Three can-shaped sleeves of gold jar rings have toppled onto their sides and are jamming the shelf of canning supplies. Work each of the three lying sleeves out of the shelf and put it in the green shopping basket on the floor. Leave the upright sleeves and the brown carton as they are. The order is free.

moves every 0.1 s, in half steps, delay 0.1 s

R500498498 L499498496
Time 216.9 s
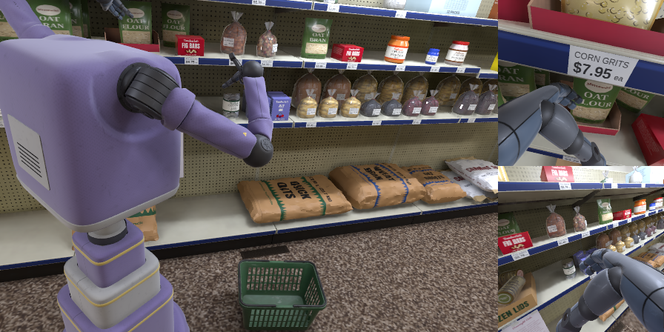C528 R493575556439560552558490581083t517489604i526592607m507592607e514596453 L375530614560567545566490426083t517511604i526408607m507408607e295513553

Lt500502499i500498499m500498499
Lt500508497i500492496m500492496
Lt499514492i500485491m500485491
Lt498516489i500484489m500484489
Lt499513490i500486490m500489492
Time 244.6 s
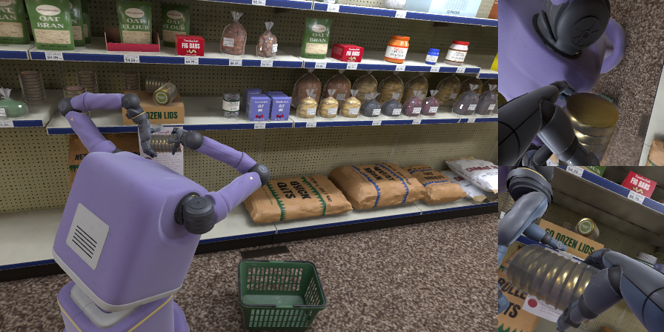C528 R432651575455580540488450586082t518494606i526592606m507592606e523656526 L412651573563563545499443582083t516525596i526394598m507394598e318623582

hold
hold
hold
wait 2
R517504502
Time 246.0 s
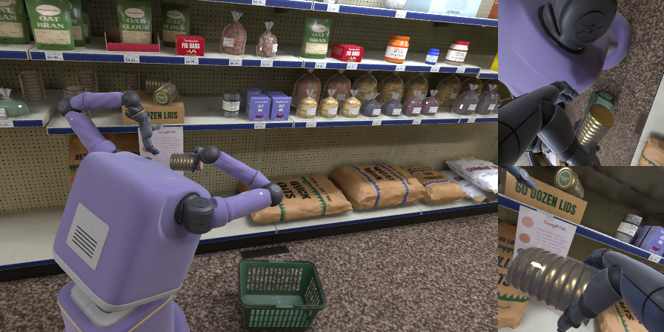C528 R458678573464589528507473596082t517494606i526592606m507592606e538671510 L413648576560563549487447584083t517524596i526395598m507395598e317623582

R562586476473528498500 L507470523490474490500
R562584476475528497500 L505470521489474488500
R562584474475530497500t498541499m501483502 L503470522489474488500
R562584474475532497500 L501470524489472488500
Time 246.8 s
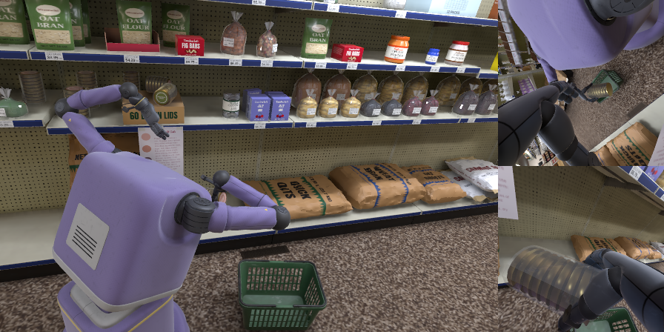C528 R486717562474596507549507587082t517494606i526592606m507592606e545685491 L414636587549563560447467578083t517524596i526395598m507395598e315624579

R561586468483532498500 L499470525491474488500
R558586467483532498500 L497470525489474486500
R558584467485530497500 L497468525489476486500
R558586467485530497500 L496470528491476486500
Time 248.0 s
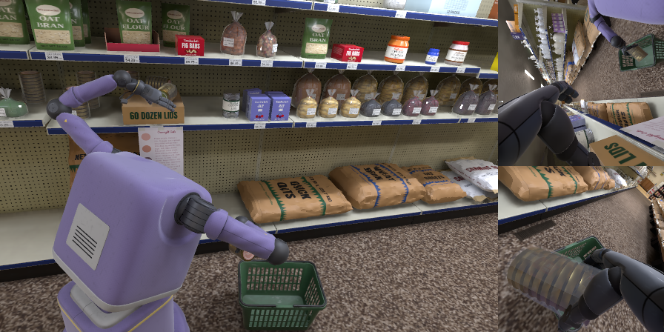C528 R524776540476597496591524534082t517494606i526592606m507592606e542703467 L410618606534566567408507539083t517524596i526395598m507395598e312622569

R549594471498524500500 L484474530490478482500
R545596470498524500500e483528506 L482474531490478482500
R539598471498522500500 L482474531491478479500
R531600473500522500500 L480476529492482481500
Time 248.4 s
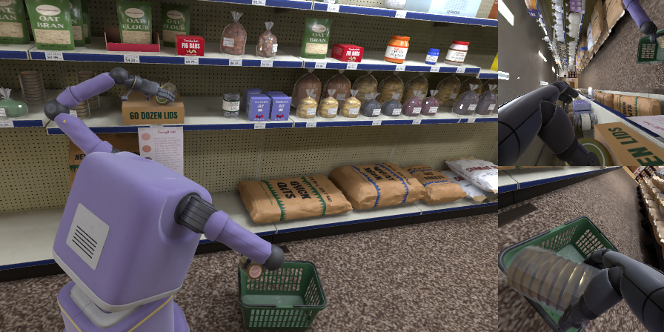C528 R534798534475597498595525517082t517494606i526592606m507592606e538709467 L407613613532566568405523523083t517524596i526395598m507395598e311622567

R521604473500522500500 L479480527492484483500
R513604477500520498500 L482484522493486485500
R506604480500516498500 L485484518495490489500
R501582487500512500500 L490488510496494493500
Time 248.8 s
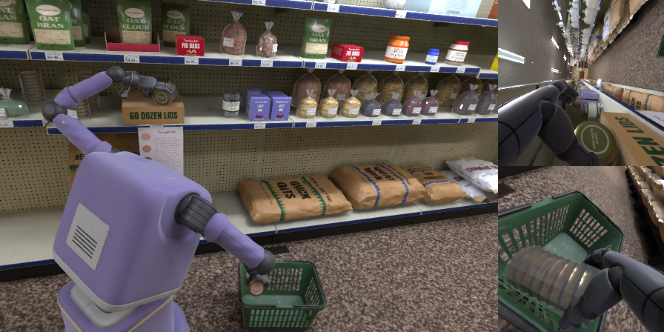C528 R537818529475597501597525504082t517494606i526592606m507592606e532717471 L404610618533566567407534512083t517524596i526395598m507395598e310623566

R499536494 L495494505e503494495
R500504498 Le505492495
hold
hold
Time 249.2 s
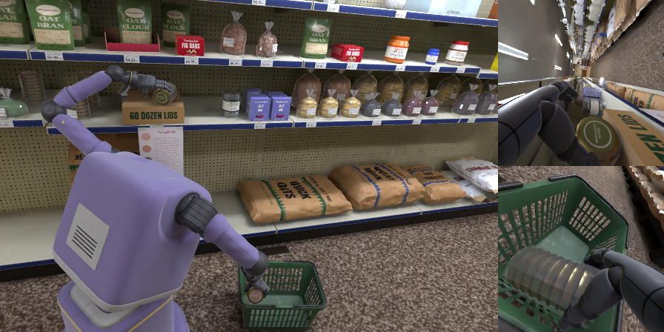C528 R537826528475597502597525500082t517494606i526592606m507592606e526723474 L403609620533566567407536510083t517524596i526395598m507395598e310623564

hold
hold
R500496502
hold
R500496502t498542499i501471500m501483502
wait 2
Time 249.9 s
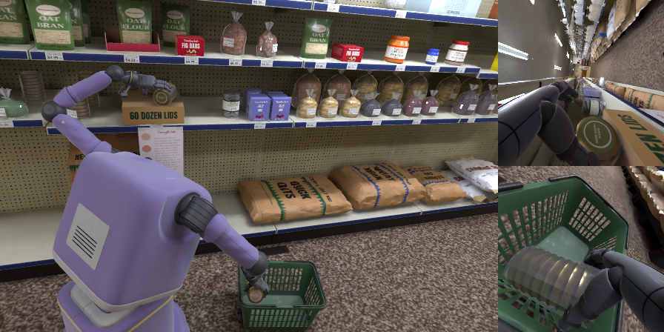C528 R537826529475597502597525500082t516494606i526592606m507592606e526723475 L403609620533566567407536510083t517524596i526395598m507395598e310623564

R505526505
R510556510
R508564510
R510552508
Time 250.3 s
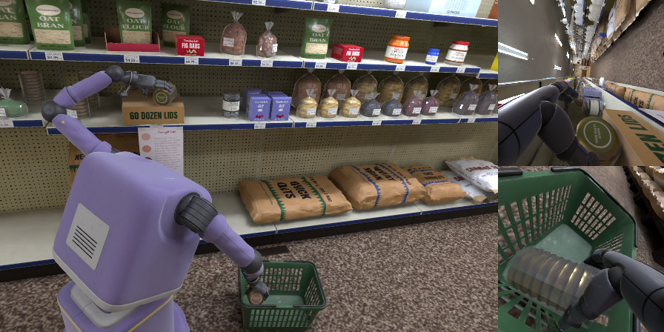C528 R539836531475597502597525500082t516494606i526592606m507592606e519728483 L403609620533567567407536510083t517524596i526395598m507395598e310623564

R508542507
R507530505502500498500
R504514501
Re455506537
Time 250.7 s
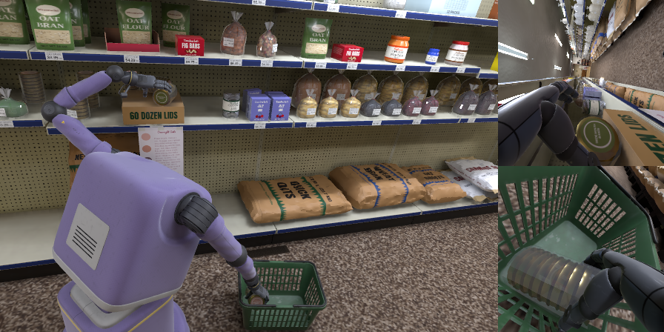C528 R540843532475597502597525501082t516494606i526592606m507592606e507733493 L403609620533567567407536510083t517524596i526395598m507395598e310623564

R501496496 L499498496
hold
hold
Rt499539500i501473501m501485502 L502508520500502500500
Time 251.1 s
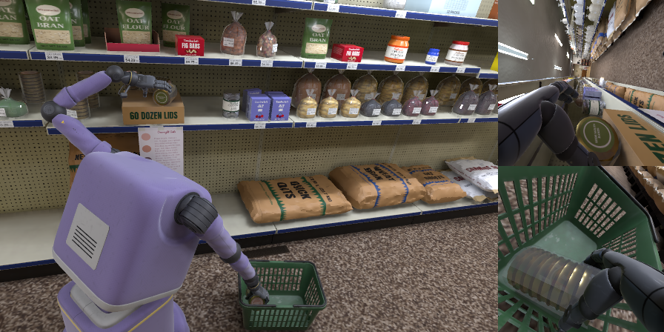C528 R540844532475597502597525501082t516494606i526592606m507592606e501733498 L403610620533566567407536510083t517524596i526395598m507395598e310623564

Rt498531502i501479502m501488502 L505520542500504500500
Rt498522503i501485502m501492502 L509528558498504502500
Rt497514502i501491501m501495501 L511526557500504502500
Rt499510502i501493501m501496501 L510520547
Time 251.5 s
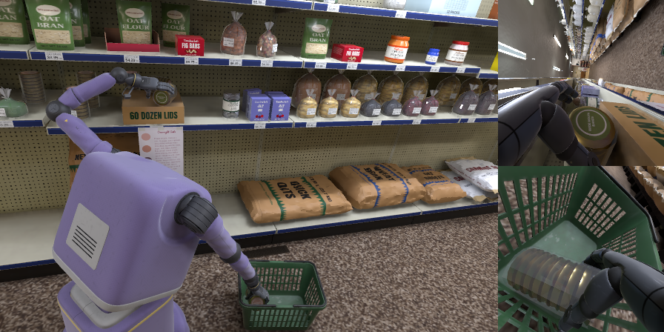C528 R540844532475597502597525501083t515494606i526593606m507593606e501733498 L405615631534567566407535513083t517524596i526395598m507395598e312625573

Rt500508502i501494501m501496501 L508514537
Rt501505501m501497500 L506506517
Rt501504501i500495501m501497500 L503500503
Rt501503501m501498501
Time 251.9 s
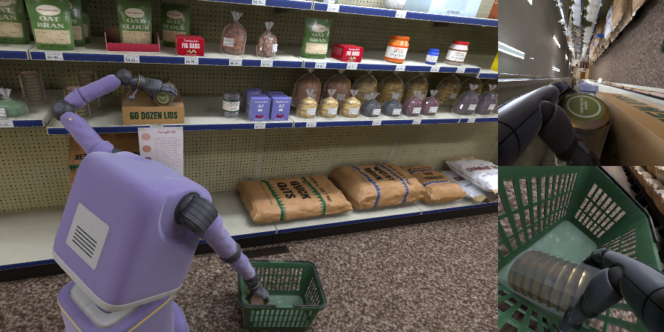C528 R540844532475597502597525501083t516493605i526593606m507593606e501733498 L406618636535567566407535513083t517524596i526395598m507395598e313625577

Rt500503501i500497501
Rt500502501
hold
Rt500501500i500498500m500499500 Lt500493505i500512508m500512508
Rt500499500i500500499m500500499 Lt500489507
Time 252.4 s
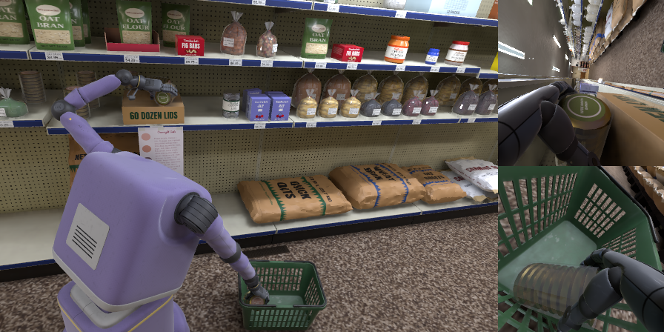C528 R540844532475597502597525501083t517493605i526593606m507593606e501733498 L406618636535567566407535513083t517524596i526395599m507395599e313625577

Rt500498499i500502498m500502498 Li500513507m500513507
Rt500496499i500505498m500505498 Lt500495503i500500499m500514503
Rt500490495i500510494m500510494 Lt500507495i500498498m500514501
Rt500485492i500510493m500511493
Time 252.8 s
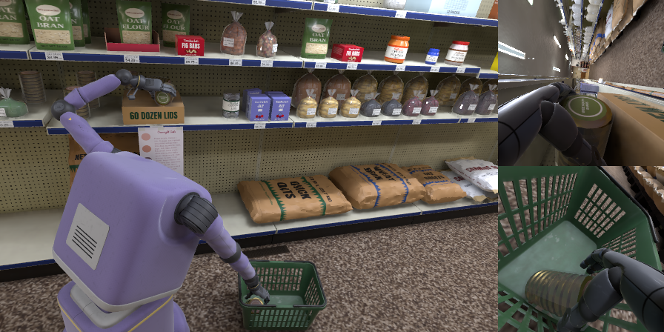C528 R540844532475597502597525501083t517490604i526596604m507596604e501733498 L406617636535567566407535513083t516516602i526406605m507406605e313625577

Rt499487493i500507495 Lm500510501
Rt500492495m500503498
Lt500501499
hold
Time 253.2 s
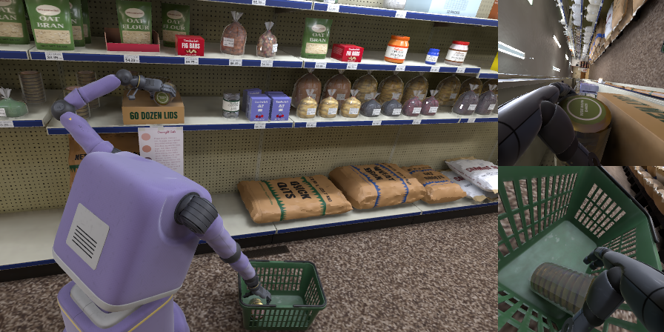C528 R540844532475597502597525501083t517476597i526605598m507605598e501733498 L406617636535567566407535513083t517523597i526408605m507408605e313625577

hold
hold
hold
hold
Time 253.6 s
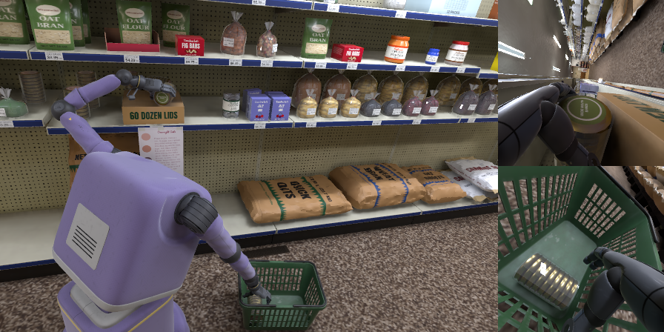C528 R540844532475597502597525501083t517476597i526605599m507605599e501733498 L406617636535567566407535513083t517524597i526408605m507408605e313625577

Lt500495503i500509502m500506502
Lt501482507i500520502m500512502
Lt502469509i500529500m500518502
L498498498500500500500t502468507i500531498m500517501
Li500531498m500517501
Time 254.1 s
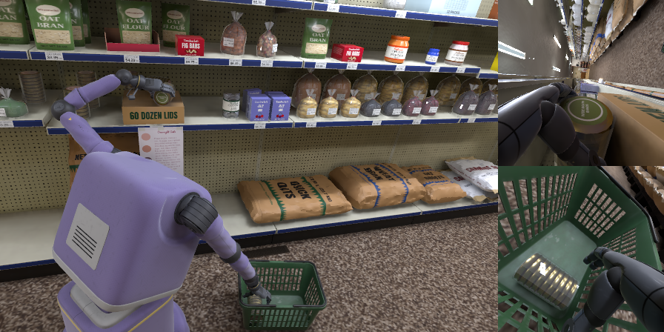C528 R540844532475597502597525501083t517476597i526605599m507605599e501733498 L406617636535567566407535513083t517513602i526413606m507413606e313625577

Lt500474504i500529498
hold
hold
L505488493
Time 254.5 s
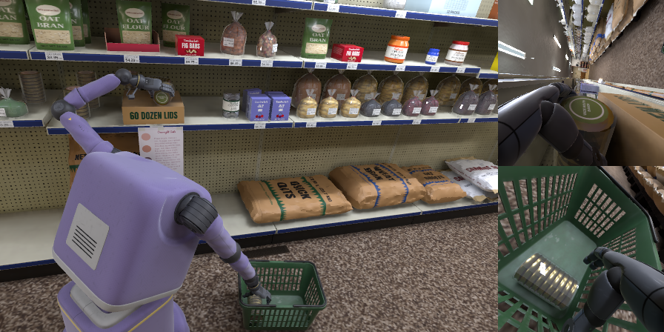C528 R540844532475597502597525501083t517476597i526605599m507605599e501733498 L406617636535567565407535513083t518512603i526413606m507413606e313625577

L506474489t499475504m500518501
L504476489
L498486492
Lt498476503i500530498
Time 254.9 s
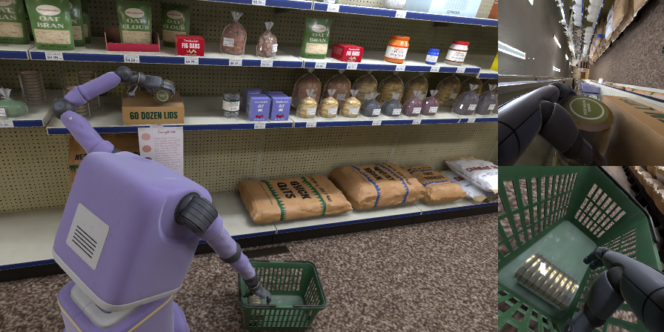C528 R540844532475597502597525501083t517476597i526605599m507605599e501733498 L406614635535567565407535513083t518512603i526413606m507413606e314623576

L500496498
R500492500t500497498i500503498m500503498e511500494 L501496496
R501486504e541492474 L503498487502504502500t498478503m500519501
R497480497e567484459 L507498476506506501500e501498496
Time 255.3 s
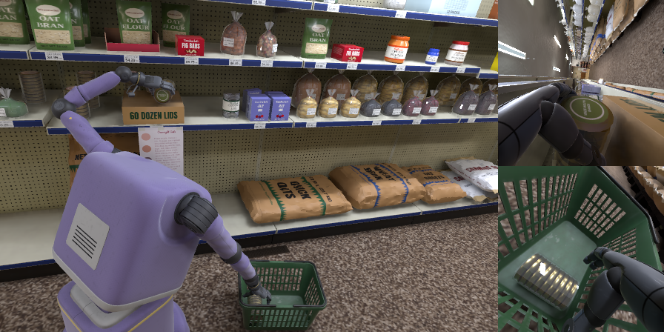C528 R541843533476597502597524501083t517474596i526607597m507607597e505733496 L407614634535567566407535514083t517511604i526413606m507413606e314624576

R493476487e561482460 L510500471506506501500
R494472491e548480467 L513500464507508503500
R495460495 L518500451511514506500
R496444499500498502500 L523502438518520506500t498479503i500531498m500520501
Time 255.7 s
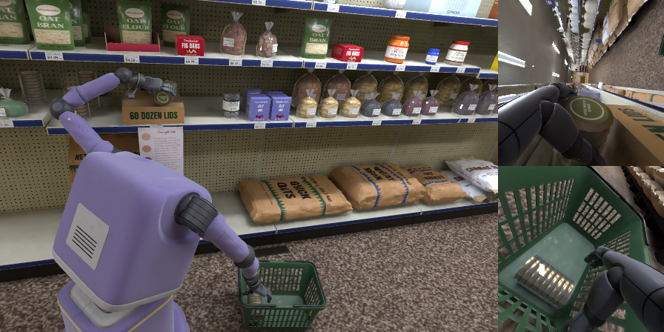C528 R540839531476597502597524501083t517473595i526608597m507608597e515729489 L409614628538564567408532521083t517511604i526412606m507413606e313623574

R501422516505490503500 L524498433520522506500
R501408533508482507500 L521498438518522508500
R497402542510476508500 L520498444519522510500t498480503
R489398543510474508500 L518500451519522510500
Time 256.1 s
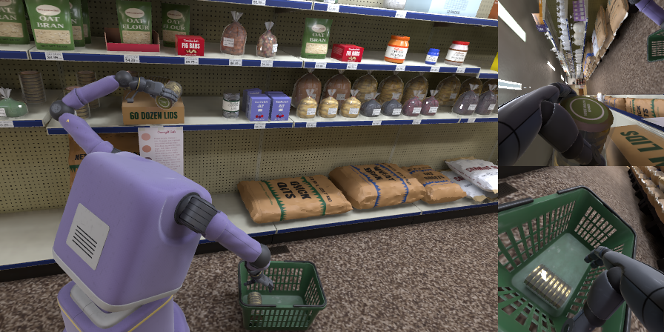C528 R540822536473596504596527510083t517473595i526608597m507608597e529720480 L415614615545557569411523539083t516511604i526412606m507413606e312625575

R481398543510474506500 L514502454517522511500e508494508
R473398543511474506500 L513506456515522513500
R466398540511476506500 L513510458516522515500t498482503m500521501
R461400537513476505500 L514518462512522516500
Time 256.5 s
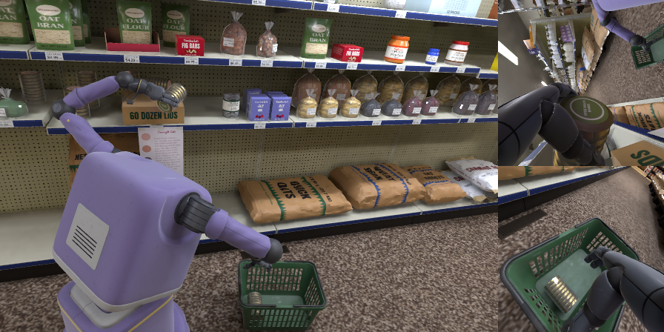C528 R536800545468595506591529530083t517473595i526608597m507608597e538708476 L418615605551553568417509556083t516511604i526412606m507413606e313624576

R459400536513476503500 L513522464510520518500
R456400534513476503500 L512526462510520518500
R454402533513476501500 L510530463510522518500
R452402531513476501500 L511532467508522519500
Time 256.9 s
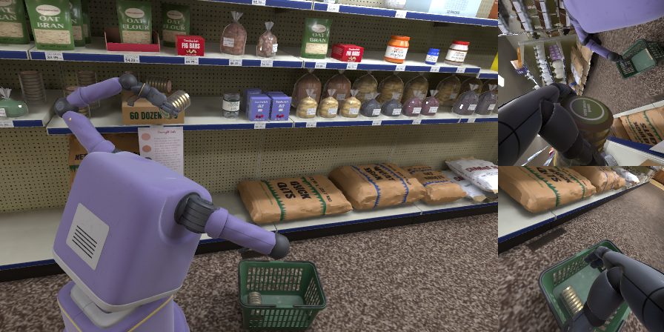C528 R525777554465593509582526551083t517473595i526608597m507608597e544698472 L422622597555555563428491569083t516512604i526413606m507413606e316623579

R451400529513476501500 L511534467506522519500
R453402527513476501500e514462507 L509536467506522519500
R452400523514476499500e512462510 L507536468506522519500e522496526
R452400523514476499500e510466510 L508534470508524517500e522494526
